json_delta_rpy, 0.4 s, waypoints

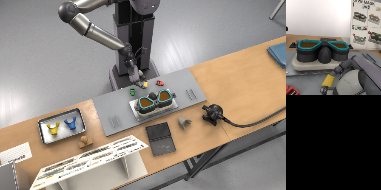R 479 -137 54, 31 56 -77, 88 -48 0, 14, tips 13 20 104, 12 58 105, 5 37 53, -8 35 48. Base. Camera 1108 -427 1163, -45 20 -87, 32 94 5

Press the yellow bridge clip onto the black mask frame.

{"arm": {"position": {"x": 66.5, "y": 8.8, "z": 70.0}, "rotation": {"roll": -0.3, "pitch": 0.5, "yaw": -33.0}, "grip": 0.01, "thumb": {"thumb_x": 1.2, "thumb_y": 14.7, "thumb_z": -3.9}, "index": {"index_x": 2.6, "index_y": -13.1, "index_z": -3.6}, "middle": {"middle_x": 0.0, "middle_y": 0.2, "middle_z": -0.2}, "ring": {"ring_x": 0.0, "ring_y": 0.2, "ring_z": -0.2}}, "base": {"forward": 0.2, "left": 0.4, "turn_left": 0.0}}
